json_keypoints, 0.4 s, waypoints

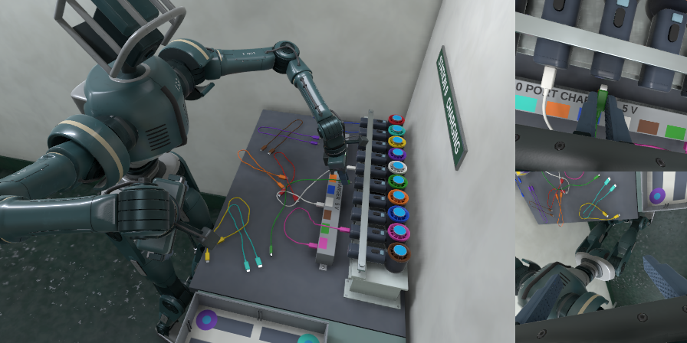R 356 -313 469, -28 52 -81, 14 -81 -57, 110. L 569 271 122, 34 6 -94, 18 -98 1, 12. Base. Camera 680 -649 1012, -30 65 -69, 91 41 -1
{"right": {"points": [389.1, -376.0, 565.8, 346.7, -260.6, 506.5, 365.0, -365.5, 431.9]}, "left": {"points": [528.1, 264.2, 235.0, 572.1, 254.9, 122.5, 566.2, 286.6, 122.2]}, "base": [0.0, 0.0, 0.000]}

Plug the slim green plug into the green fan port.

{"right": {"points": [388.8, -376.0, 566.0, 346.4, -260.6, 506.7, 364.6, -365.5, 432.1]}, "left": {"points": [531.7, 267.0, 236.3, 574.8, 263.6, 123.9, 571.1, 283.5, 123.7]}, "base": [0.2, 0.0, 0.000]}
